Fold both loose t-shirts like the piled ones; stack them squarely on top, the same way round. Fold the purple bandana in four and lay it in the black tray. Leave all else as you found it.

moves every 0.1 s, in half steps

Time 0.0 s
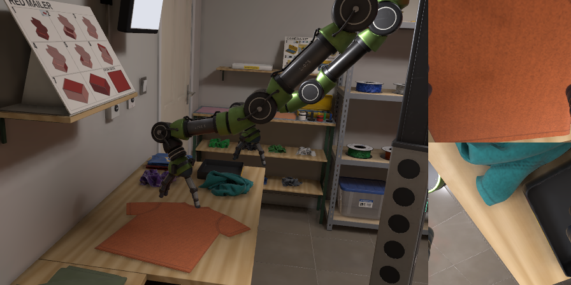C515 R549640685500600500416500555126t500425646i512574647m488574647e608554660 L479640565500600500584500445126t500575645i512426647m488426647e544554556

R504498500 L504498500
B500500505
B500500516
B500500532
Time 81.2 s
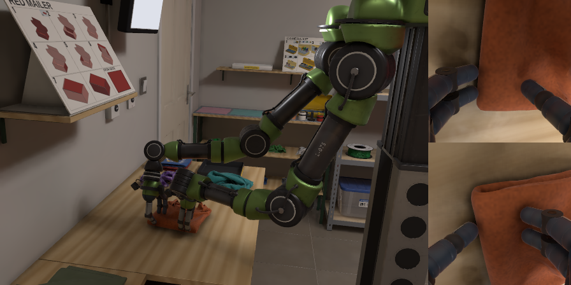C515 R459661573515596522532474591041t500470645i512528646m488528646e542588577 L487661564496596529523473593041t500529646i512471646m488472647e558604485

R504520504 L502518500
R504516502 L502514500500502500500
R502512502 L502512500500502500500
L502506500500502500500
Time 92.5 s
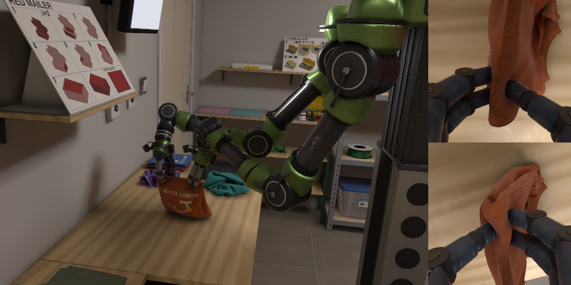C515 R464630589512599499538497592004t500492645i512514646m488512647e547591588 L491630578470596501531508595006t500511642i512489645m488489645e558601498

R507446528484508504500 L504448508484506516500
R507448528484512504500 L502446506482510516500t500485493
R507448530482516506500 L500448506480512517500
R507448530482518506500 L498448506478516517500
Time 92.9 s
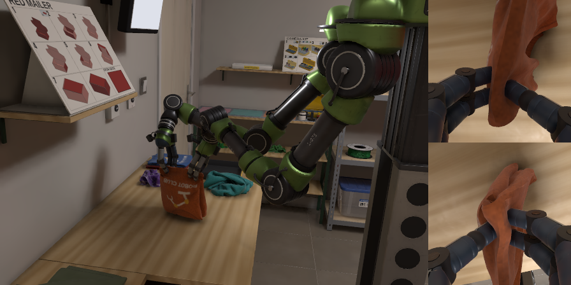C515 R465622594509599489544506589004t500492645i512514646m488512647e548591592 L491622579462592494535521591006t500511642i512488645m488489645e557598503

R507448530482522506500 L496448504475518519500
R507448526480524505500 L494448504475520519500
R505450522480526507500 L492450504475524519500
R504452516482528508500 L490454502477526519500
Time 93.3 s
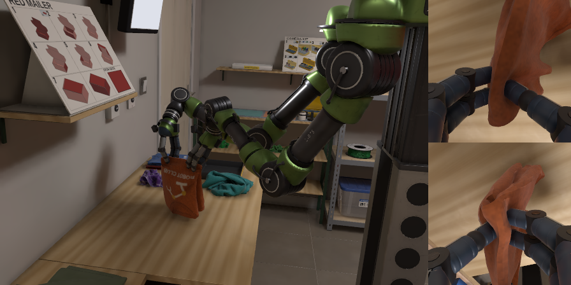C515 R466614598504597478555517582004t500492645i512514646m488512646e549591596 L489614580451586487542536583005t500511642i512488645m488489645e556595508

R502456508482528508500 L488458500480528517500
R498460502484528510500 L480462491483528520500
R494466498484526510500 L474466485487528520500
R490470496484526512500 L467470477487528520500
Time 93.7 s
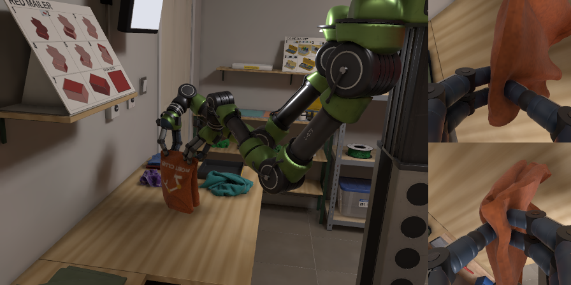C515 R465608598495595469565527571004t500492645i512513646m488512646e552593597 L486609579441580488549548573005t500511642i512488645m488489645e556594511

R486474494486526514500 L463474471490526518500
R482476492486524514500 L459476469490526518500
R482478492488524514500 L457480469490526518500
R482480492488524514500 L457480467490524518500
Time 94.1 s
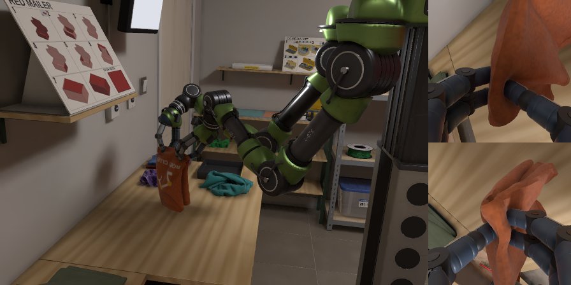C515 R461605598484592463572536559004t500492645i512513646m488512646e555595597 L479605575432573492554557562005t500511642i512488645m488489645e555595509

R482480490490524514500 L457482467490524516500
R482482490490524514500 L457482467488524516500
R482484488490524514500 L455484467488526516500
R484484488492526512500 L455484469488526514500
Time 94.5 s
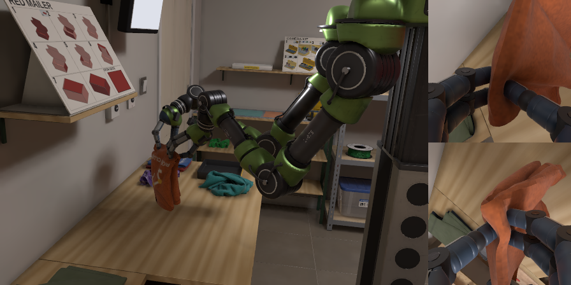C515 R458602596473588461576545547003t500492645i512513646m488512646e558597596 L471602570425566498556565551005t500510642i512488645m488489645e553595506

R488482488492526512500 L457484471486528512500
R490484488494528512500 L459484473488528512500
R492484488494528512500 L461484477488528512500
R492486488494526510500 L463486477490528512500i500514494
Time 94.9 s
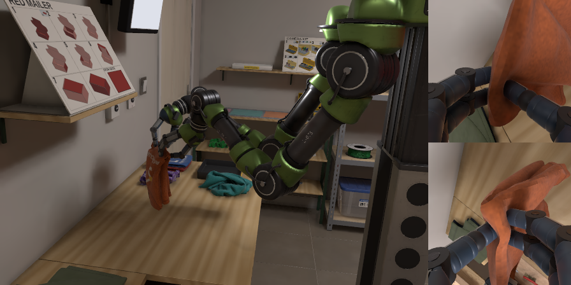C515 R456600595462585462579551534003t500492645i512513646m488511646e563600593 L464600567422562505559572537005t500510642i512488645m488489645e551595504

R494484488494526510500 L465486479492528510500
R494486488494524508500 L465486479494528510500
R494488488496524508500 L466488481496528510500m500513495
R494490488496524508500 L466488481498528510500
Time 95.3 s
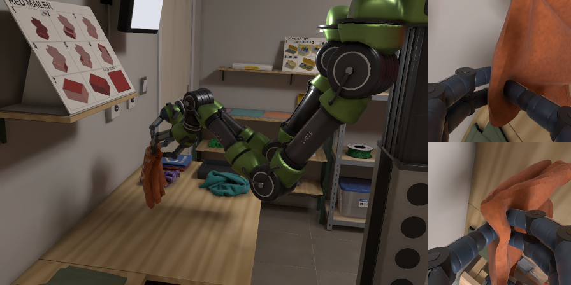C515 R454598593454582465581555522003t500492645i512513646m488511646e566602590 L459598564420558515560576525005t500510642i512488645m488489645e549595502

R496490488498524508500 L468490483498528510500
R496490488498522508500 L470490483500526510500
R498490488500522508500 L472492485500526510500
R498492490500520508500 L474494485500524508500
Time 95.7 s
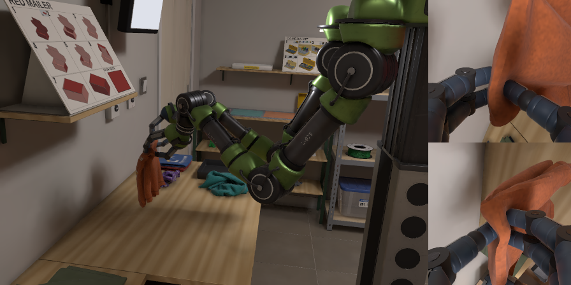C515 R453597592447579471580558511003t500492645i512513646m488511646e570604587 L454597562420554526559579516005t500510642i512489645m488489645e547596499

R500494490500518508500 L478494489500522508500
R502496490500516506500 L482496492502518506500
L488496494502514504500
R502496494500508502500
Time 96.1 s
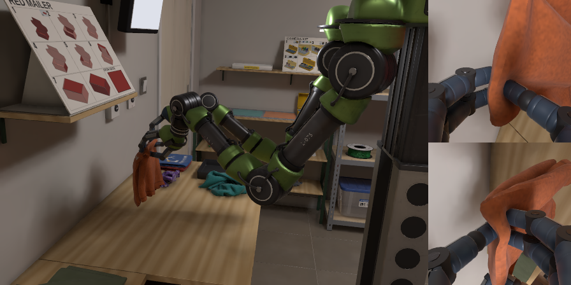C515 R453596591442578475579561505003t500492645i512513646m488511646e572605585 L451596562421552534558581511005t500510642i512489645m488489645e546596497

L498498496
Lt500485494
L502498498500502500500
L502498498
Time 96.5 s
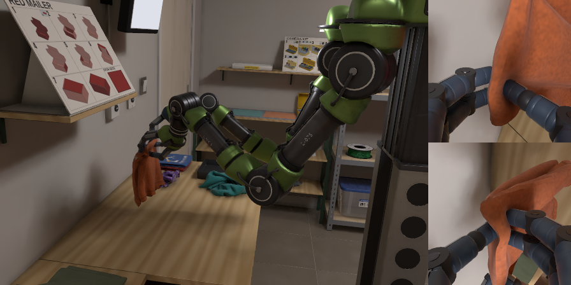C515 R453596591442577476579561504003t500492645i512513646m488511646e573605585 L450596561422551535558581510005t500510642i512488645m488489645e545596496

Lt500485493
Li500515494
hold
hold
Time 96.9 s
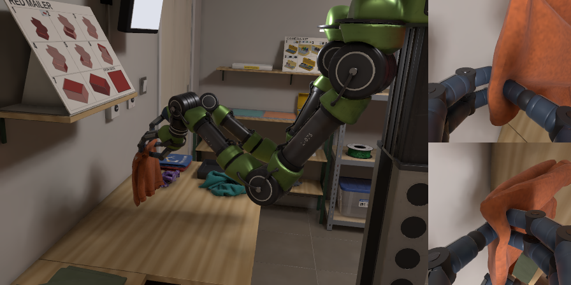C515 R453596591442577476579561504003t500492645i512513646m488511646e573605585 L450596561422552536558581510004t500510642i512488646m488489645e545596496

Lm500514494
hold
hold
hold
hold
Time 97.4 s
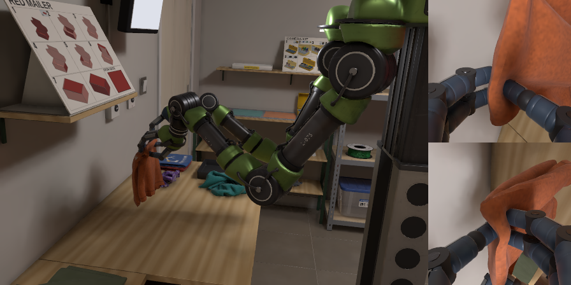C515 R453596591442577476579561504003t500492645i512513646m488511646e573605585 L450596561422552536558581510004t500510642i512488646m488489645e545596496

hold
B500499500
B500495500
B500489500
B500483500
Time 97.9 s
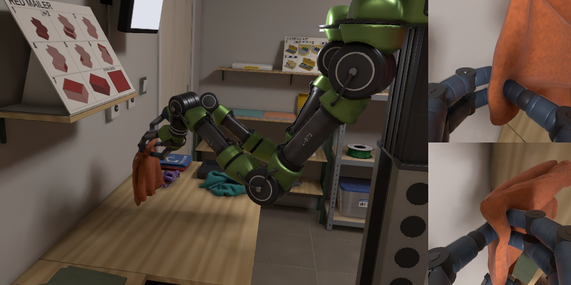C515 R453596592442578476579561504003t500492645i512513646m488511646e573605587 L450596563422551536558581510004t500510642i512488646m488489645e546596498

B500477500
B499470500
B499465499
B500460499
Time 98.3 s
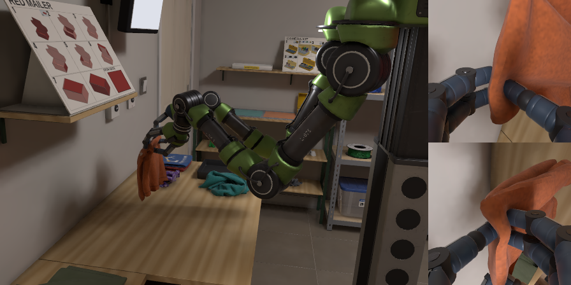C515 R455596604442578476579561504003t500492645i512513646m488511646e575605599 L453596575422551536558581510004t500510642i512488646m488489645e548596510

B500455499
B499450500
B499446500
B500443499
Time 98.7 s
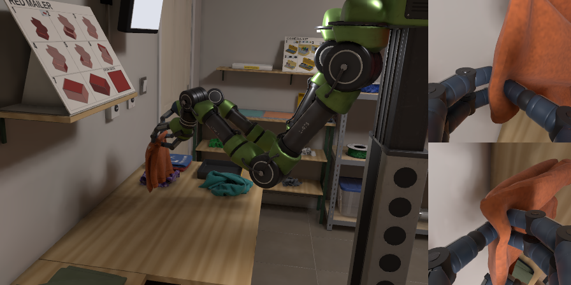C515 R459596625442578476579561504003t500492645i512513646m488511646e579605619 L456596596422552536558581510004t500510642i512488646m488489645e551596531

B500440499
B499437499
B499434499
B499432499
